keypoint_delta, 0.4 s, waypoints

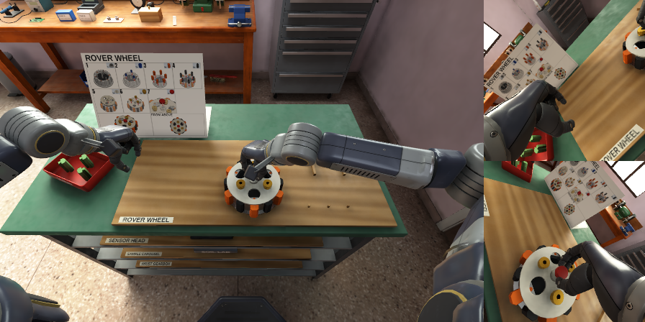R 34 525 366, 0 100 -1, -61 1 79, 22, tips 15 28 124, 24 64 125, 6 65 125, -10 43 56, -22 42 51. L -294 466 366, 0 100 0, -26 0 -96, 23, tips 15 -20 125, 15 -73 126, 7 -44 74, -10 -40 66, -21 -39 60. Base. Head 0 52. Camera 639, 0 79 61, 100 0 0

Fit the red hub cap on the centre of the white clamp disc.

R502500499490500512509500488t504527491i497486496m500487495r500500500l501499500 L500500500501500504499500495t500500500i500500500m500501500r500500500l501500500 B500500500 E500500
